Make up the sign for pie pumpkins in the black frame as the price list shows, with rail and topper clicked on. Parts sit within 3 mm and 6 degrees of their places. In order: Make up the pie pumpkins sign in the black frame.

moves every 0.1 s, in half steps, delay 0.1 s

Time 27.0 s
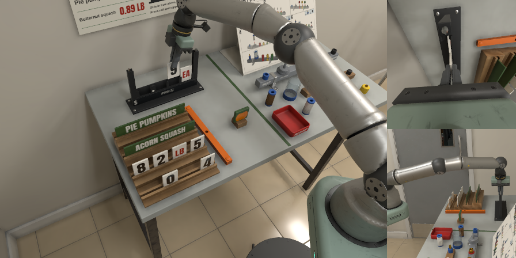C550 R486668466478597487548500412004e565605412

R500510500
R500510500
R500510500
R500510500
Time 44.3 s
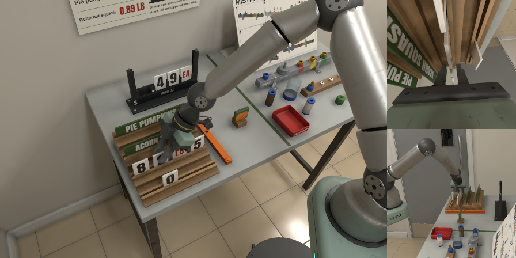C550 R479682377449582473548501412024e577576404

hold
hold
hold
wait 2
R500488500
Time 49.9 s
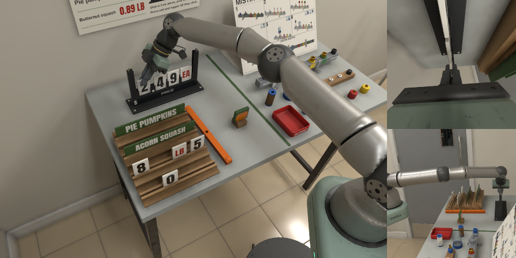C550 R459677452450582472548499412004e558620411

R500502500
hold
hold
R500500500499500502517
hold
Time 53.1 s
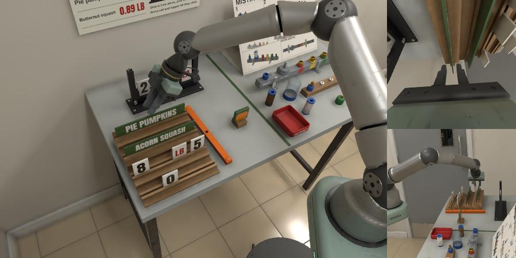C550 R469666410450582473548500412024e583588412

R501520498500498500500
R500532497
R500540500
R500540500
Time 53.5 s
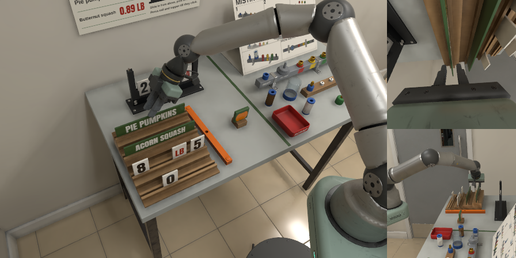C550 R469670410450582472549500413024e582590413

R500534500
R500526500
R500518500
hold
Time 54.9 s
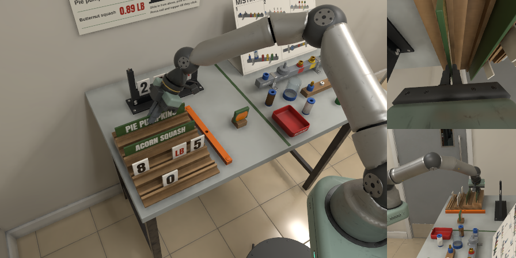C550 R469678410450582472548500413004e581594415

R499420502
R502404507
R503398518
R507406542
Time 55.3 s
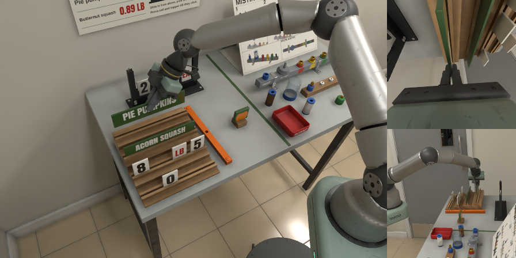C550 R469662411450582472548500413004e583585411

R509424564e510500503
R511454587
R514478602501500498500
R516492606
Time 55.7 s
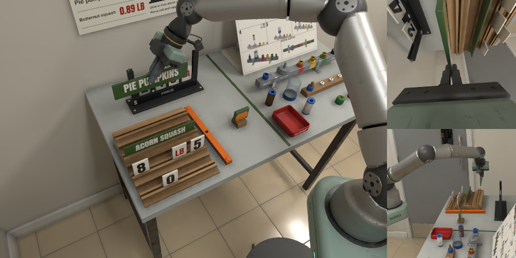C550 R471646424450582472549500413004e585584411

R516498606501500498500
R514502602501500498500
R512502595
R510506579501502498500
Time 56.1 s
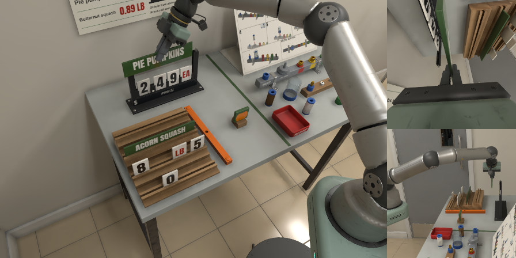C550 R475645447451583472549500413004e579593414

R507510560503502497500
R504516537
R500520516
R501516506
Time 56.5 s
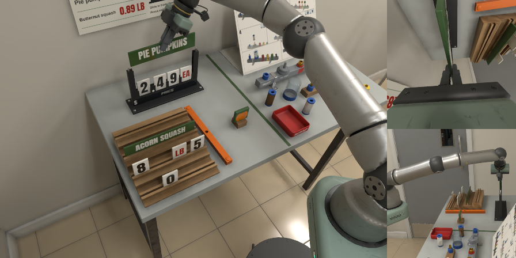C550 R477647461452584473548500413004e570602414

hold
R498502499
hold
hold
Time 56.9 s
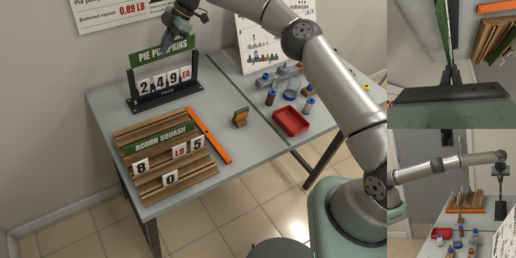C550 R477649461452584474548500412004e570603414

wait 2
R501500498
R501504498
R500506500
R500510500
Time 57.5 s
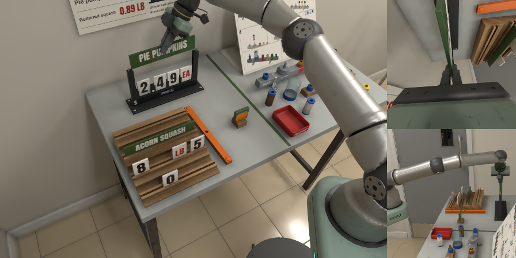C550 R477649461452584474548500412004e570603414

R500508500
R500506500
R498506499
R497506497
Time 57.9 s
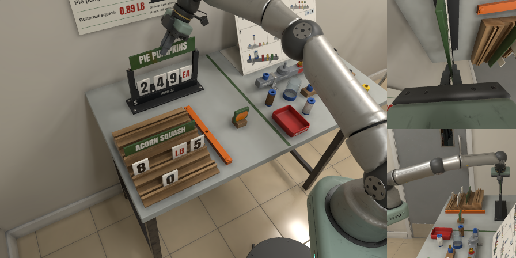C550 R477651461452584474548500412004e570604414

R498506499500500503500
R500506500499500504500
R500506500497500503500
R500508500497500503500
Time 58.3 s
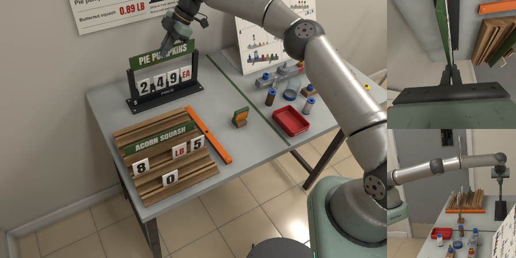C550 R477652461451583473548500412004e572604415

R500510500
R500510500
R502510501
R502510501
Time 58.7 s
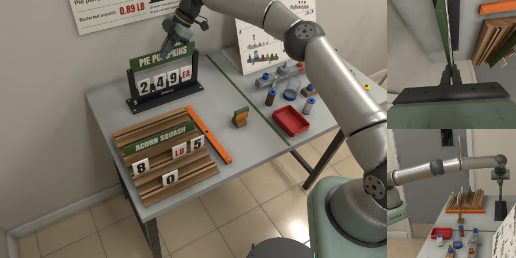C550 R477655461450582473548500412004e572605416

R502510501
R500510500
R500510500
R500510500
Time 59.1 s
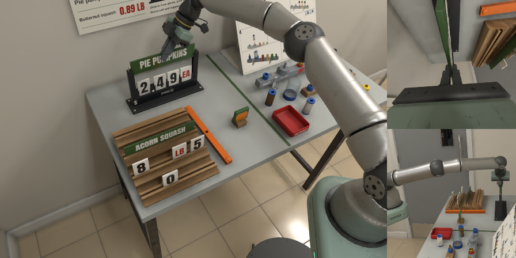C550 R477657461450582472548500412004e573606416

R502510501
R502510501
R500510500
R500510500e502512504
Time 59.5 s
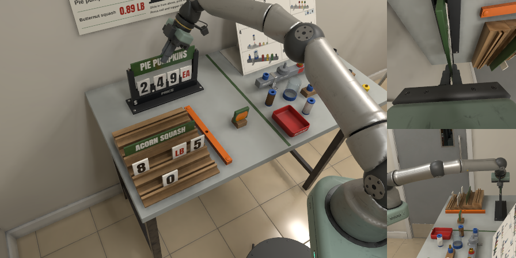C550 R477659461450582473548500412004e573607416

R500510500
R500510500
R500508500
R500510500
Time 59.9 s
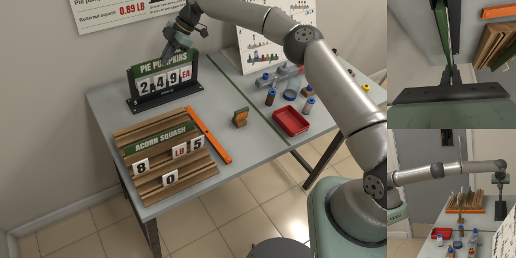C550 R477661461450582473548500412004e573609417

R500510500
R500510500
R500510500
R500510500
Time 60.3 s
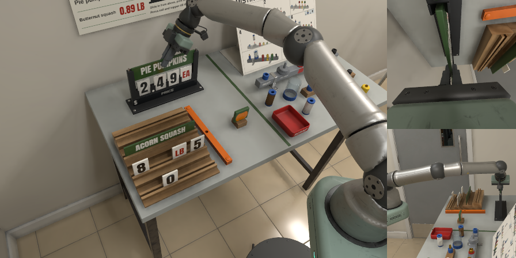C550 R477664461450582473548500412004e574610417

R500508500
hold
R500502500
hold
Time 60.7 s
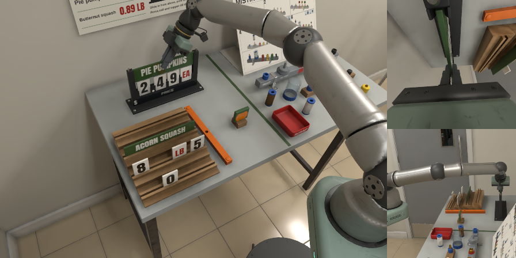C550 R477665461450582473548500412004e574611417

hold
hold
R500500500499500502517
hold
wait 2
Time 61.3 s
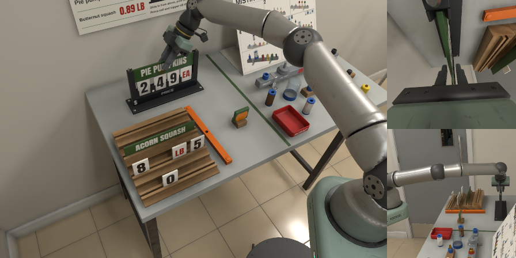C550 R477665461449582472548500412021e574611417

R500494500
R500482500
R501460496
R505436491
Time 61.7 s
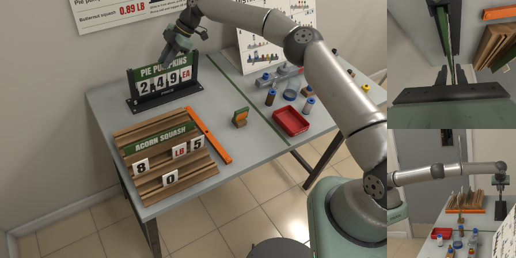C550 R477662461449582472548500412021e574610417

R512434482501508498500
R521456465500520497500
R527480455498530499500
R529494452498534499500
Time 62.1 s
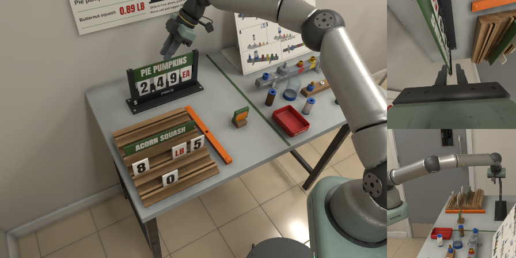C550 R480651456448582478539500408021e582598416

R531500453500534497500e566428479
R532502451500534497500
R535504454498534499500
R537506455498536499500
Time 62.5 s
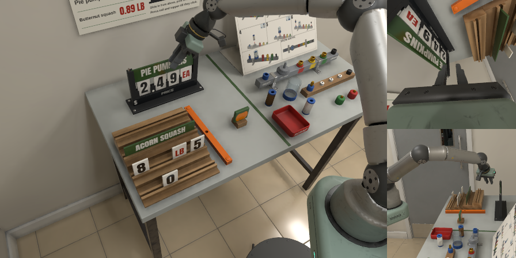C550 R487651445445583492513499401021e596581412

R537506455500536497500
R540508455498534496500
R538508456498534496500
R540508458500534497500
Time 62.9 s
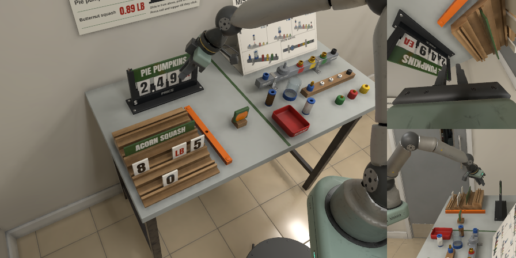C550 R495653435446584506486498401021e601564400

R537506455500534497500
R540506458500536497500
R540508458500536497500
R540508455500534497500
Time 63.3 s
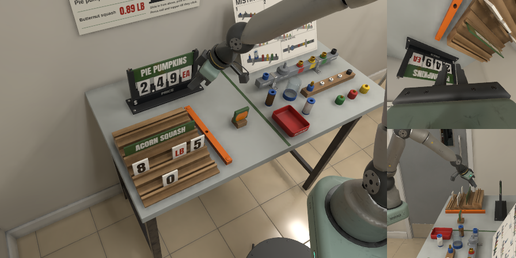C550 R504654426451585521459499409021e596550383

R541508456500534497500
R541508456498536496500
R536508460498532496515
R529508467500526497500
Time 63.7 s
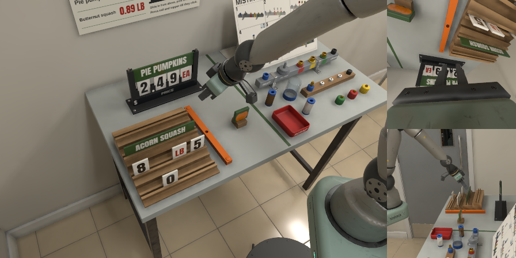C550 R513656416459586532437499422021e588541363

R527508473500522497500
R526508475498522499500
R525512476498522499500
R521516478501520498500
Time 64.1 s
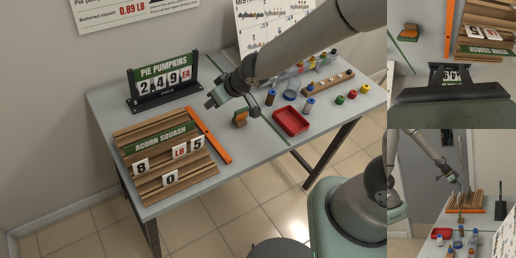C550 R519658410466586538424499435036e582538350

R521516478501520498500
R519534480500518497500
R517562483500514497500
R509582489501510498500e394548472
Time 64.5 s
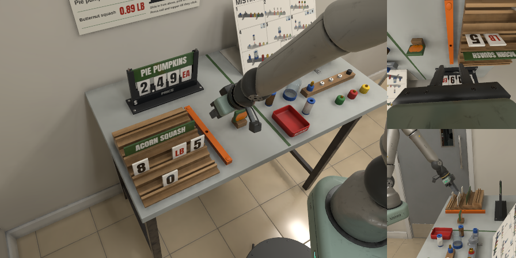C550 R523665405473587542416499446036e573539339

R504586495e387560483
R503578500e404560497
R502564501e428552503
R500546500e450540501
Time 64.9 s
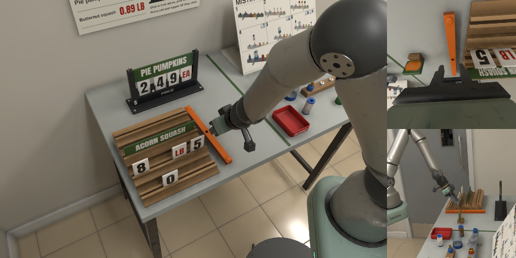C550 R524682405474586543414500449036e551551336

R500530500e469528500
R500516500e483516502
R500508500e490508502
R500504500e496504502
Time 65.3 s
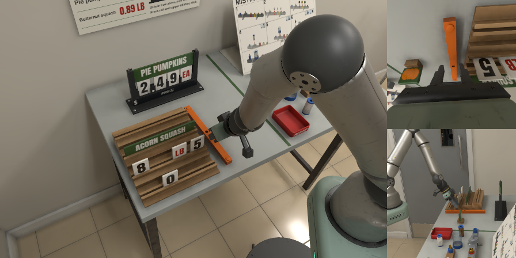C550 R524688405474586543414500448036e543558336

R500502500e500502500
hold
hold
hold
R500512500
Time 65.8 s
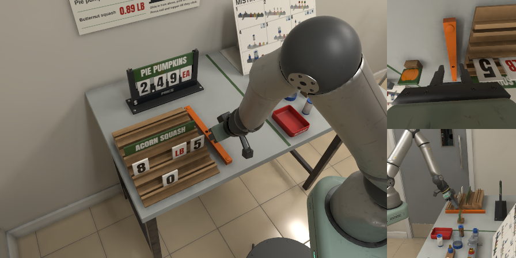C550 R524689405474586543414500448036e543558336

R500524500
R499536502498500499500
R499540502
R500534500
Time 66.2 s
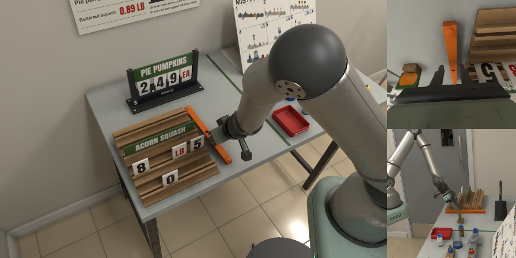C550 R524693405474587543414500449036e538562337

R500522500
R500512500
R498506499
hold
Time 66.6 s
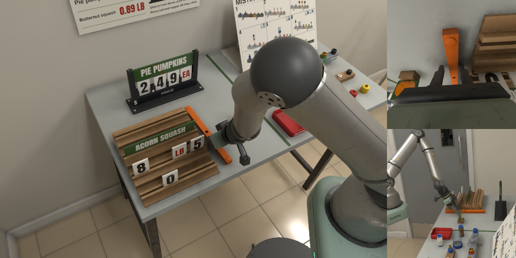C550 R524699405475587543414500449036e534568338

R500502500
R502502501500500500464
hold
hold
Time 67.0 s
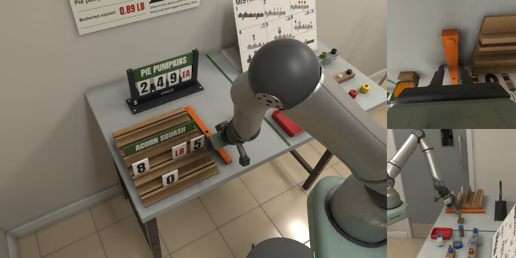C550 R524699405474587543414500448034e533568338

hold
hold
hold
R500486500
R500470500
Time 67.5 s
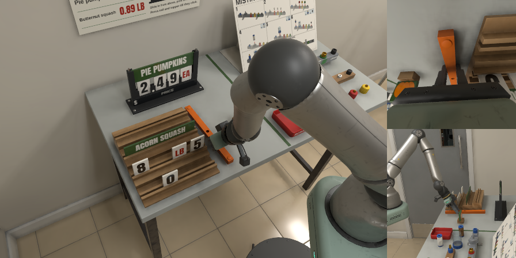C550 R524699405475587543414500448021e533568338

R500446500e543450492
R500424500
R501406498
R500400500500498500500
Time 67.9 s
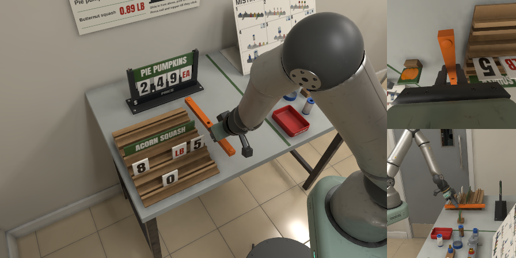C550 R524685405475587542414500448021e543557337

R495408503500490500500
R492424509500482500500
R494446511500480500500
R494464508500484500500
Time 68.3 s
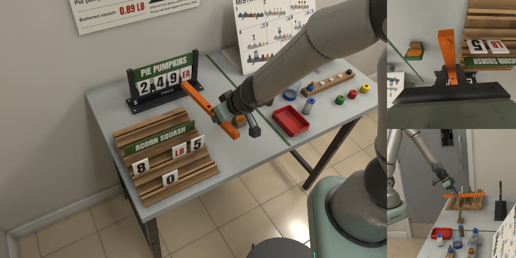C550 R523667406471587540419500441021e568542340

R492474506499486502500
R494476508499486502500
R495476509502486501500
R494476508502484501500
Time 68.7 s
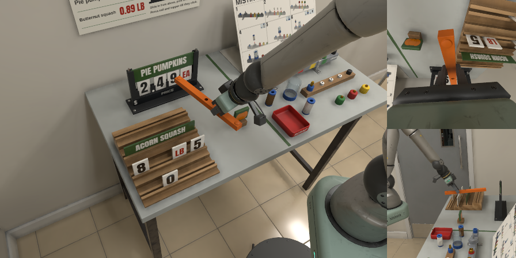C550 R522661408466587536426500432021e581538348

R492478509500484500500
R494476513499486502500
R492476509499486502500
R489476514500482500500e532502524
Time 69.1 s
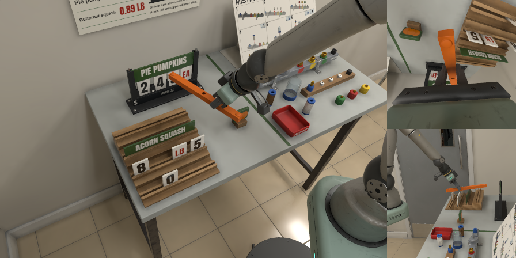C550 R520656409462587532435500424021e590538354

R483474527500476500500e532508537
R477474538500468500500e536514553
R475480547500466500500e537524572
R472488550502464501500e535536586
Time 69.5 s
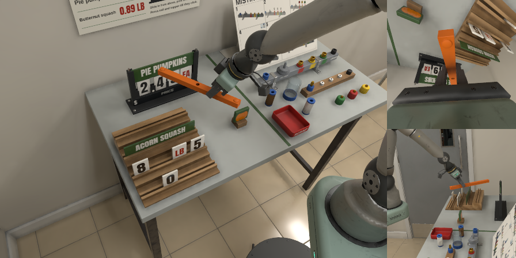C550 R516650416457587524451500413021e598539363

R471494554500464503500e533544592
R471498554499464502500e527552590
R471502554500464500500e521558587
R471502554502466501500e516562581
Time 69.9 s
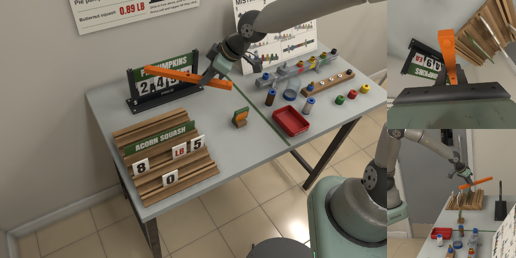C550 R510649427452587511477499403021e605548382

R472500552502466501500
R472500552502464501500
R470498553500464500500
R472500552500466500500
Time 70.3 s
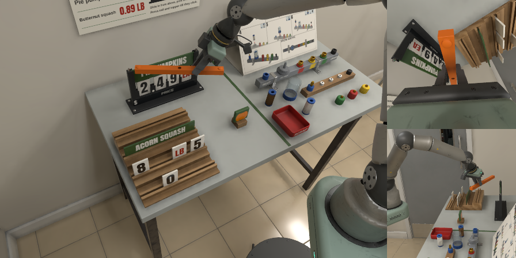C550 R504649439451587498504500400021e607563399

R471500551502466501500
R472500552502466501500
R472500552500466500500
R471500554500466500500
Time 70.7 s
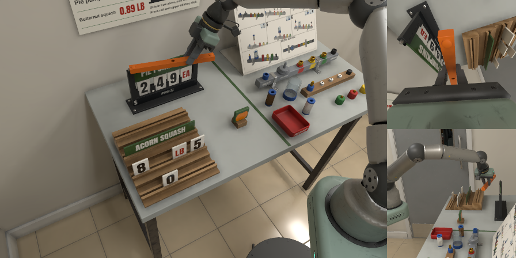C550 R498649451453587485531500405021e601578411

R471500557500472500500
R471502557500480500500
R471504554
R475508547
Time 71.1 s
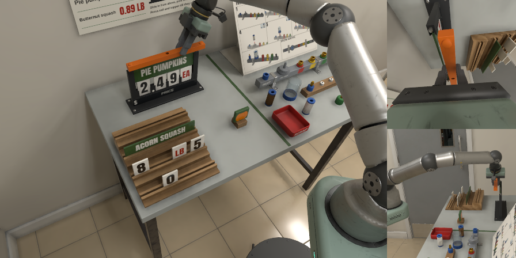C550 R492649463457587475548499413021e586594416

R484514529
R494518513
R499512504
hold
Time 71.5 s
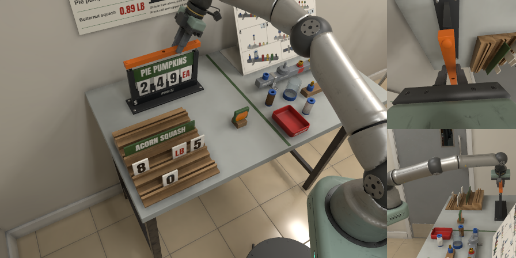C550 R489653468457587476548499412021e576602416

R500502500
hold
hold
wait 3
R500502500500500503500
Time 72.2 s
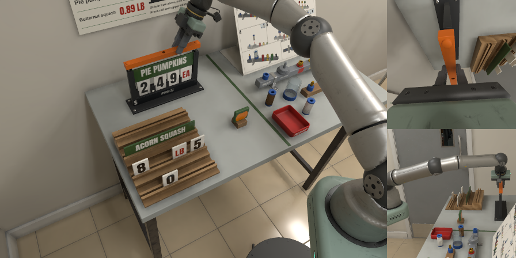C550 R489653468457587476548500412021e576603416

R501506498
R501508498
R498508499
R498510499
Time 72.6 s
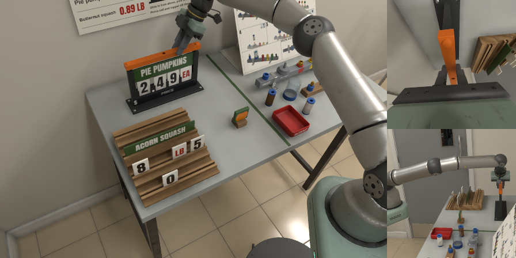C550 R489654468456587476548500412021e577602417

R500508500
hold
hold
hold
R500504500
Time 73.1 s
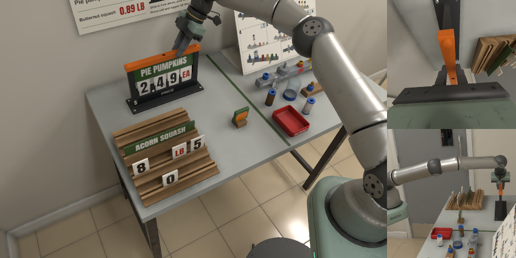C550 R489656468456587476548500412021e577603417

R500508500
R500510500
R500512500
R500516500
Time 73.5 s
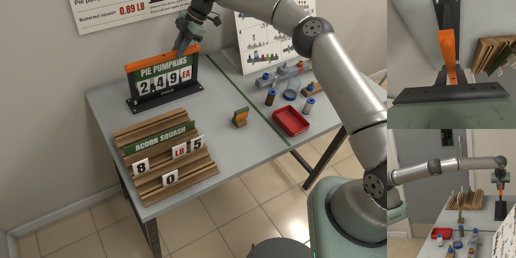C550 R489657468456587476548500412021e577603417

R500520500
R500522500
R500524500
R500526500
hold
R500526500
hold
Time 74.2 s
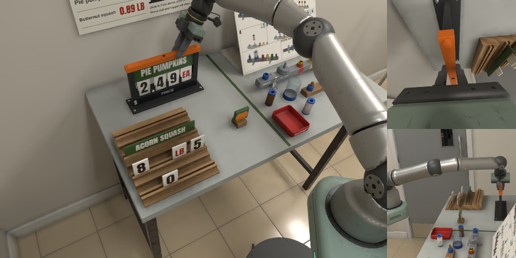C550 R489657468455586476548501412021e578604417

hold
R500516500
R500506500
R500498500
R500490500
hold
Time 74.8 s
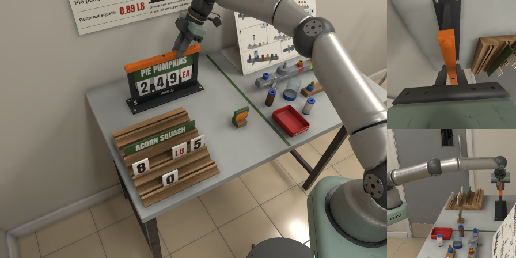C550 R489657468455586476548501412021e578603417

hold
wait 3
R500494500
R500498500500500500512
hold
